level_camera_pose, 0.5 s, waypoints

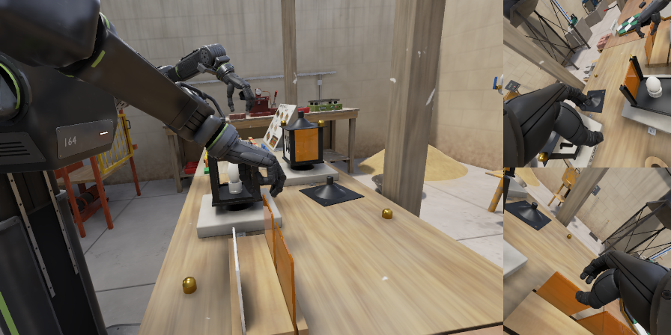R 11 181 449, 14 99 2, 98 -14 11, 20, tips 12 23 104, 20 56 106, 6 55 105, -9 34 55, -18 33 50. L -41 36 850, 0 100 0, -89 0 46, 48, tips 13 -9 105, 20 -69 105, 5 -69 105, -8 -34 55, -18 -33 50. Base. Camera 339, -2 28 96, 100 8 0
R503545362514599502598486511020t500500500i500500500m500500500r500500500l500500500 L490509462500600500411500546048t500500500i500500500m500500500r500500500l500500500 B500500500

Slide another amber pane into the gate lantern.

R503555363514599501598486511020l501500499 Ll500500499
